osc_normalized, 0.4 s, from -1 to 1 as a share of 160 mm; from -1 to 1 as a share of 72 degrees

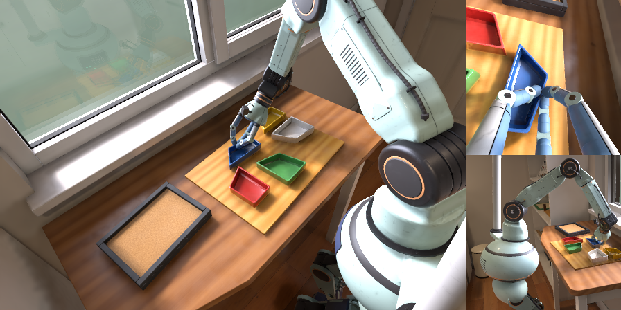R 456 -129 856, 26 64 -72, 85 -50 -14, 1, tips 0 -12 146, 5 3 146, -6 4 146. Base. Camera 68 443 1505, 41 -57 -71, -85 -52 -8

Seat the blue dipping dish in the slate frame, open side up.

[0.001, 0.001, 0.129, 0.000, 0.000, 0.000, 0.50, 0.000, 0.080, -0.073, -0.092, -0.051, -0.109, 0.090, -0.051, -0.107, 0.000, 0.000, 0.000]
